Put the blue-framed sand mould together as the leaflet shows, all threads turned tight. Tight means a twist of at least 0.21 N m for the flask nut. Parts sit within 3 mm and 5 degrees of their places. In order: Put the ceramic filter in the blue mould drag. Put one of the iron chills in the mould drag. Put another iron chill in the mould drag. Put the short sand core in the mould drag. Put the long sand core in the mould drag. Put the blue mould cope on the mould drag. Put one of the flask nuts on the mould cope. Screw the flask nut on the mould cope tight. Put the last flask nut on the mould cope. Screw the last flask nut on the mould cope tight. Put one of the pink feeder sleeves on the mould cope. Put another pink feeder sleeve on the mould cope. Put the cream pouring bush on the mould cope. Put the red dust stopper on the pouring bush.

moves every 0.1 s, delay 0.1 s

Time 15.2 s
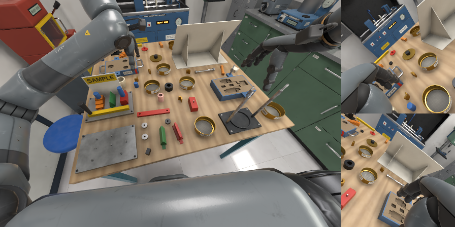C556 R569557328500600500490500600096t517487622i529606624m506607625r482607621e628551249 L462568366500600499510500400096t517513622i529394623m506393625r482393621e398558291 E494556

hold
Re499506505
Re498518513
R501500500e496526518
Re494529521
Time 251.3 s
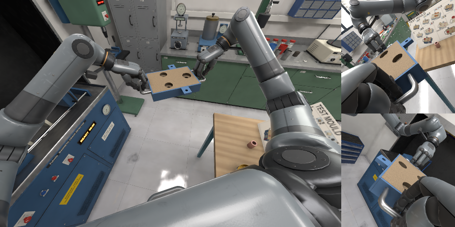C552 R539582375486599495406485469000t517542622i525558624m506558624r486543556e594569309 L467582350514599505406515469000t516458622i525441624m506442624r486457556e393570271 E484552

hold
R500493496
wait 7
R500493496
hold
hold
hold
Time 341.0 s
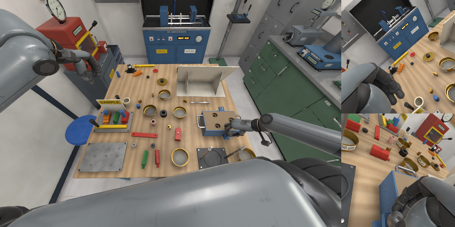C557 R592657319500600500415500552026t517526623i525568625m506569625r487540562e627553242 L424576345500600500493500400026t516475624i525432624m506432625r487460567e375559249 E489557

R501501501500454500500i501505500m500504500r500500503e498527518
R501501500500451501500m500502500r500500504
R500500500500450501500t500498500
R498499499500449500500r500500502
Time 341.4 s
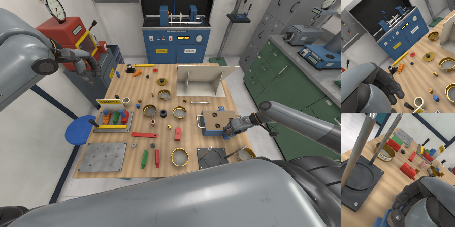C557 R591657319500600501401500485034t517522623i526573625m506573625r487540565e625564251 L424575344500600500493500400026t516475624i525432624m506432625r487460567e374558248 E489557

R499499499500450499500
R500500499500450500500t500503500i500497500m500497500r500500501
R500500500500450500500t500504500i500495500m500495500
R501500500500450499500t500504500m500495500
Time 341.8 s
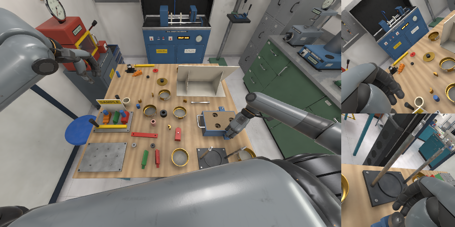C557 R592657319500600501437500422030t517523623i526570625m506570625r487540566e622570264 L424575344500600500493500400026t516475624i525432624m506432625r487460567e375559248 E489557

R500501500500450499500t500504500i500495500m500495500
R500500500499457500500i500496500m500496500
R499499500499491500500t500503500m500499500
R499500499499528500500m500498499e504494493
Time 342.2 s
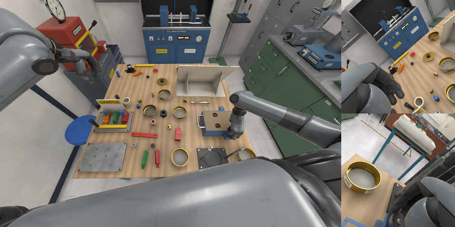C557 R592657319499600500481500402024t517526624i525566625m506567625r487540567e620572269 L424576344500600500493500400026t516475624i525432624m506432625r487460567e375558248 E489557

R500500499500546500500t500510498i500496499m500495498r500500498
R500499500500549500500t501516496i499493498m500492497r500500497
R500499500499549500500t502516495m500491497
R500499500499549500500t502516495i499492497m500489496r500500497
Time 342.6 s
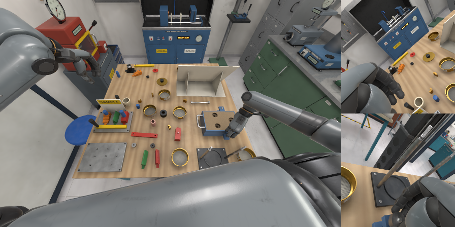C557 R591657319500600500422500438020t516529623i525565624m506567625r487540564e623568261 L424575344500600500493500400026t516475624i525432624m506432625r487460567e374559248 E489557

R499499501500549500500t502515496i499492498r500500497
R499499501501550501500t501511497i500494498m500492497r500500498
R500498501501549501500t500504499i500498499m500498499r500500501e505480469
R501499502500548500500t499500500i500501500m500501500r500500502
